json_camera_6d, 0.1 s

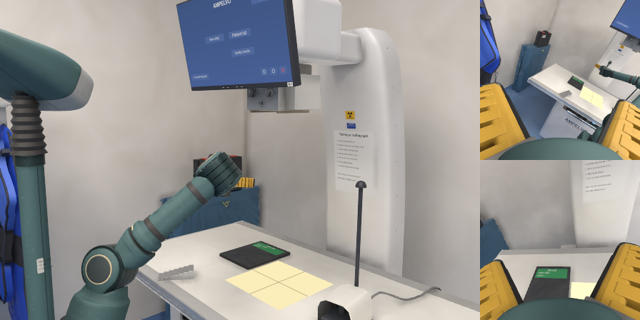R 4 79 1503, 65 3 76, 75 8 -65, 87. L -917 -29 910, 50 -5 87, 85 -17 -50, 87. Camera 689, 0 -99 -14
{"right": {"position": [0.004, 0.079, 1.503], "rotation": [0.078, -0.996, -0.034, 0.754, 0.081, -0.652], "gripper": 0.087}, "left": {"position": [-0.917, -0.029, 0.910], "rotation": [-0.175, -0.984, 0.039, 0.851, -0.171, -0.497], "gripper": 0.087}}

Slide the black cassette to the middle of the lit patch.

{"right": {"position": [0.003, 0.121, 1.538], "rotation": [0.171, -0.982, 0.077, 0.761, 0.082, -0.643], "gripper": 0.087}, "left": {"position": [-0.917, -0.029, 0.910], "rotation": [-0.175, -0.984, 0.039, 0.851, -0.171, -0.497], "gripper": 0.087}}
